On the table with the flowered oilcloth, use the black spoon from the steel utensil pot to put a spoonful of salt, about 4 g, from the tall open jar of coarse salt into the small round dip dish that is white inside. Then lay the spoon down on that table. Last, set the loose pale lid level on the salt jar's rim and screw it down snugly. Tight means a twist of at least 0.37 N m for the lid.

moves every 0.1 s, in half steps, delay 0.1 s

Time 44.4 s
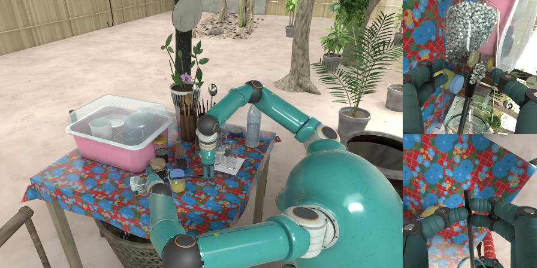C531 R505680470499600507506507400001t500489630i512507631m488508630e551615526 L450682469473546585478411541059t500538645i512461647m488462647e488637350

R512502501
hold
hold
hold
R500500500500500502500
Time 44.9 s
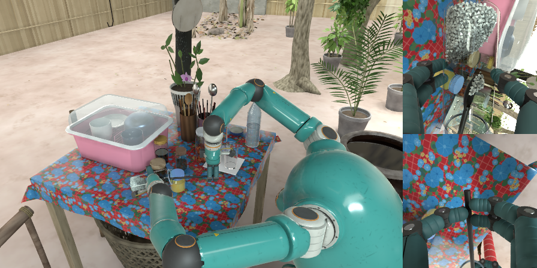C531 R507680471498600507506507400001t500489630i512507631m488508630e552614527 L450682469472546585478411541059t500538645i512461647m488462647e488637350

hold
hold
hold
hold
hold
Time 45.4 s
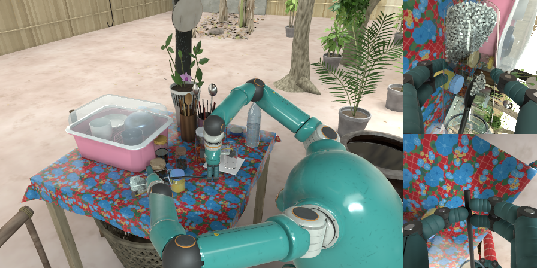C531 R507681471497600507506507400001t500489630i512507631m488508630e552614528 L450682469473546585478411541059t500538645i512461647m488462646e488637350

R506500500
R524498501
R546494502500500502500
R566492505500500504500
R580490506
